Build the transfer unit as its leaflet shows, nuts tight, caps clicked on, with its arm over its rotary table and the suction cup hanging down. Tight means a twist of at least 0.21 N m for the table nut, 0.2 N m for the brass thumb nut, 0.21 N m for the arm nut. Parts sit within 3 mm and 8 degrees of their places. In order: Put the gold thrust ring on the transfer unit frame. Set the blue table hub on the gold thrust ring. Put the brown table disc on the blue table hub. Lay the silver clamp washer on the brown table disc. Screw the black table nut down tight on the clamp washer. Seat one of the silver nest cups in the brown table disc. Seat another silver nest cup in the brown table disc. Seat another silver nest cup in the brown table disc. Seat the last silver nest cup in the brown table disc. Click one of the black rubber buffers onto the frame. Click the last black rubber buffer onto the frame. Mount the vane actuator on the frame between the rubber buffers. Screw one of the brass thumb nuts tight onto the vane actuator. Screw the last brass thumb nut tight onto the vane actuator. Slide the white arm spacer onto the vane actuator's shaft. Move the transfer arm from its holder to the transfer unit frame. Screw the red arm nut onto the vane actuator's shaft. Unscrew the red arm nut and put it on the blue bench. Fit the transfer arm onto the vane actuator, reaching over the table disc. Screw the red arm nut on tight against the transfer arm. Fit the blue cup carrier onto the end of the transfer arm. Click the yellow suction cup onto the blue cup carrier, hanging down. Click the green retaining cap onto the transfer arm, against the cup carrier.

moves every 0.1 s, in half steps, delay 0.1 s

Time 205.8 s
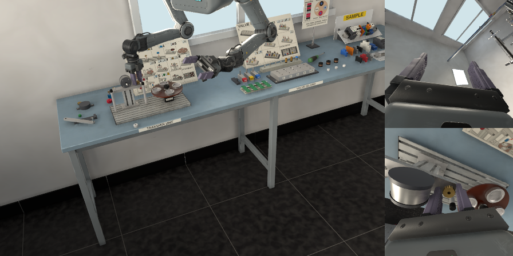C533 R402723724500600500543500590033e473669776 L487653604434472430558540429094e580660713

R500500500500390500500e499500494
R498500501500398500500e500500496
R500500500500438500500
hold
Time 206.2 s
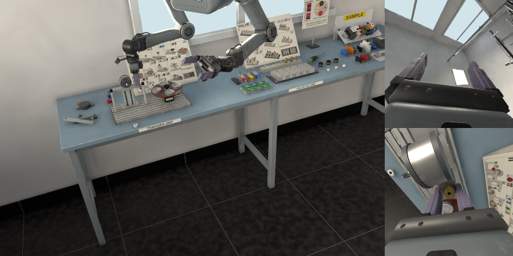C533 R402723724500600500469500595033e474669775 L487653604434472430558540429094e580660713

R500500500500498500500
R500500500500500500467
hold
hold
hold
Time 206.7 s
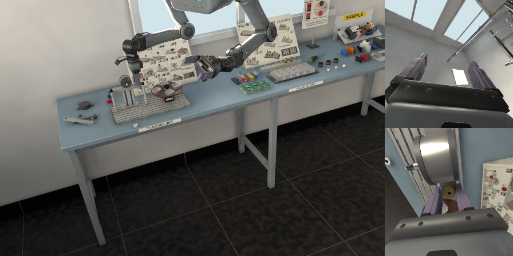C533 R402723724500600500465500594033e474669775 L487653604434472430558540429094e580660712

hold
hold
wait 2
R499500498500546500500
R499500498500592500500
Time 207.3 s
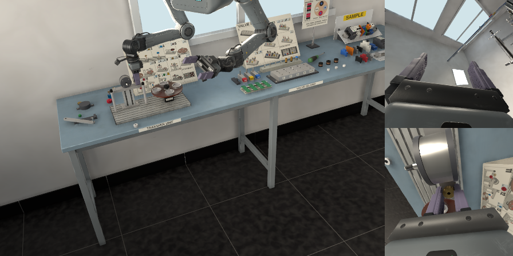C533 R402723724500600500469500595026e473669776 L487653604434472430558540429094e580660712

R499500498500608500500
R499500498500608500500
R499500498500610500500
R499500498500610500500
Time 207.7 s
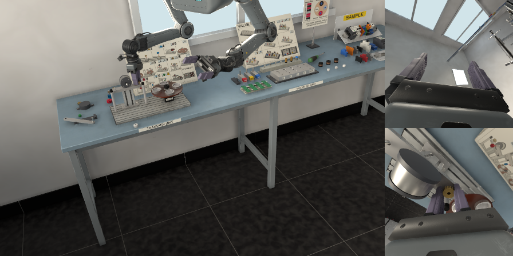C533 R402723724500600500548500588026e471669781 L487654604434472430558540429094e580660712

R499500498501608502500
R499500498503608501500e473500531
R499500498500608500500
R499500498500608500500
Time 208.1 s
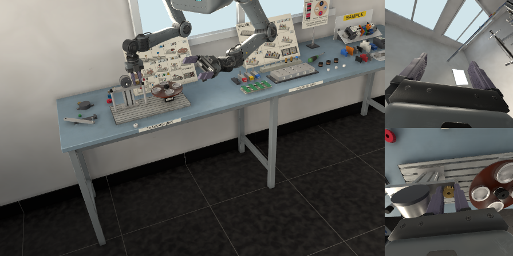C533 R402723724500600500597500523026e467668787 L487653604434472430558540429094e580660712

R499500498500608500500
R499500498500608500500
R499500498500608500500e469502518
R499500498500608500500
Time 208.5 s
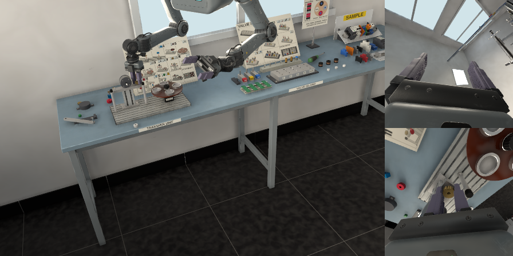C533 R402723724500600500583500444026e461669790 L487654604434472430558540429094e580660712

R499500498500608500500
R499500498500610500500
R500500500500610500500
R500500500502608499500
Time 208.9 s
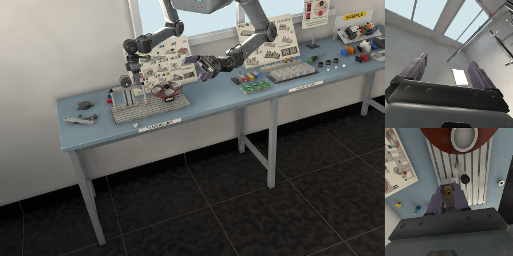C533 R402723724500600500515500401026e455669792 L487653604434472430558540429094e580660712

R500500500502608499500
R499500498501608502500
R500500500501608502500
R500500500500608500500
